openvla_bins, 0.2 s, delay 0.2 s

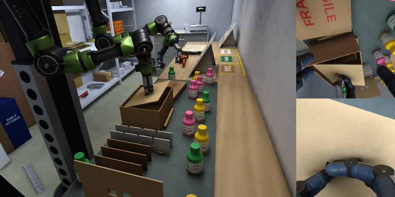R 6 -30 833, 14 93 35, 1 35 -93, 0, tips 0 -14 145, 12 -14 124, -12 15 146. L 112 -199 968, -9 99 -9, 76 1 -65, 91, tips 0 55 146, 12 -54 146, -12 -54 146. Base. Camera 496, -7 -89 -45

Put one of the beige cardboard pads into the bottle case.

129 149 139 129 127 130 0 128 128 128 128 128 128 128 128 128 128 128 128 128 128 128 185 128 128 128 128 128 128 128 128 128 128 128 128
